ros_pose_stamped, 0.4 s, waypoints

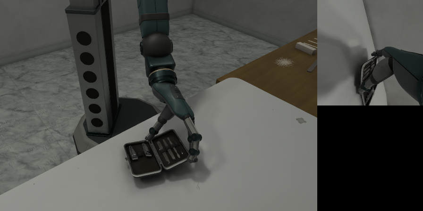R 272 -703 21, -23 -52 -82, 73 -65 20, 96, tips 10 -9 124, 24 117 119, 2 122 115. Camera 275 -1113 451, -5 79 -61, 100 8 3
pose: {position: {x: 0.2723, y: -0.7030, z: 0.0214}, orientation: {x: 0.882, y: 0.366, z: -0.217, w: 0.204}}
gripper: {position: 0.0960}
thumb: {thumb_x: 0.0104, thumb_y: -0.0089, thumb_z: 0.1236}
index: {index_x: 0.0243, index_y: 0.1169, index_z: 0.1193}
middle: {middle_x: 0.0023, middle_y: 0.1223, middle_z: 0.1153}

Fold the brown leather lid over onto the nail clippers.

pose: {position: {x: 0.2724, y: -0.7031, z: 0.0213}, orientation: {x: 0.882, y: 0.364, z: -0.218, w: 0.204}}
thumb: {thumb_x: 0.0082, thumb_y: -0.0059, thumb_z: 0.1245}
index: {index_x: 0.0230, index_y: 0.1112, index_z: 0.1224}
middle: {middle_x: 0.0022, middle_y: 0.1194, middle_z: 0.1163}
